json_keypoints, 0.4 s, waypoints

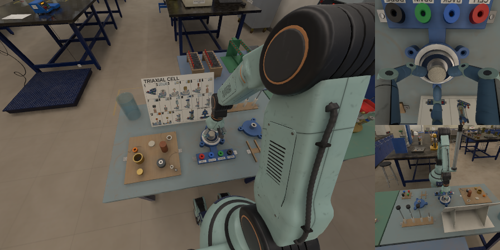R 391 -1 61, 0 1 -100, 50 87 1, 46, tips 0 -31 133, 27 15 133, -27 15 133. Base. Camera 44 198 683, 56 -9 -82, -16 -99 0
{"arm": {"points": [390.6, -1.5, 181.4, 374.4, -29.2, 61.2, 406.9, 27.7, 61.6], "thumb": [0.0, -31.1, 132.6], "index": [26.9, 14.9, 132.8], "middle": [-26.7, 15.0, 132.6]}, "base": [0.0, 0.0, 0.000]}

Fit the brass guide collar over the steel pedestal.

{"arm": {"points": [390.6, -1.5, 201.0, 374.2, -29.4, 80.8, 407.0, 27.9, 81.1], "thumb": [0.0, -31.1, 132.7], "index": [27.2, 15.0, 132.9], "middle": [-26.4, 14.8, 132.7]}}
